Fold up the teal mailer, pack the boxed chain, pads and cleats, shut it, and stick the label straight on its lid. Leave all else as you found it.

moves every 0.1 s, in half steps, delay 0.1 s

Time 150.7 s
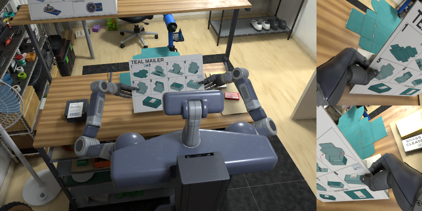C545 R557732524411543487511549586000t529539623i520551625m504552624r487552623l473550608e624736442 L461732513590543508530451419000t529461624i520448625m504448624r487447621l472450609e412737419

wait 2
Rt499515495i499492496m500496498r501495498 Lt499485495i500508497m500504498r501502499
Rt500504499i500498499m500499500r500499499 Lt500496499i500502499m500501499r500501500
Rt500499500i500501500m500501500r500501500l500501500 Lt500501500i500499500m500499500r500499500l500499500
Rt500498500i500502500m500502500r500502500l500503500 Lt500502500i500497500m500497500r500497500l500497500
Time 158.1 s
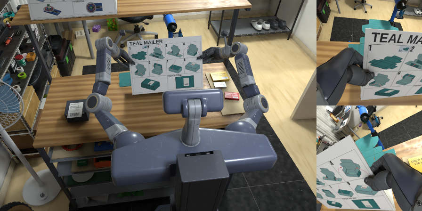C545 R554700549410543495510531594000t514541624i519554625m502552625r488552621l473549608e613712460 L460700539567574497531469410000t516460623i519448625m504447625r487446622l473449609e429693447

hold
hold
Lt501481492i501513494m500508496
R500502497502500501500 B500502500
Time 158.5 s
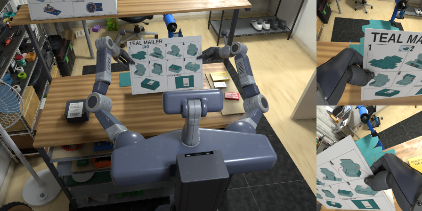C545 R554700549410543496510531594000t514541624i519554625m502552625r488552621l473549608e613712460 L460700539567574498531469410000t516460623i519448625m504447625r487446622l473449609e429693447

L501502496500500503500 B501507500
B502515500
B502524500
L491502495 B503532501
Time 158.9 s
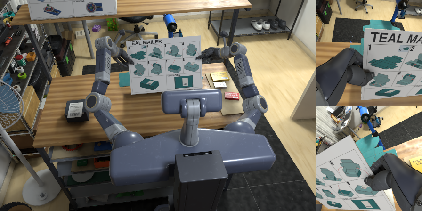C545 R552701550409542496510531595000t514541624i519554625m502552625r488552621l473549608e610713460 L458700539566575498532469410000t516460623i520448625m504447626r487446622l473449609e426693447

B504540501
Rt500520491i501485494 B504546501
B505552500
B506556500
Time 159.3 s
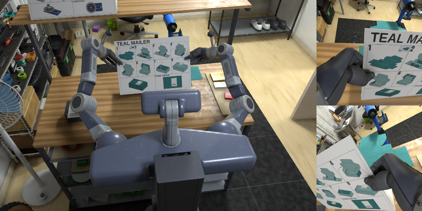C545 R530700549410542495510531595000t514541624i519554625m502552625r488552621l473549608e587713460 L436700539566575498532469410000t516460623i520448625m504447626r487446622l473449609e403693446

B506561500
L498502496500500500500 B506564501
B506567501
R497498495 B506569501
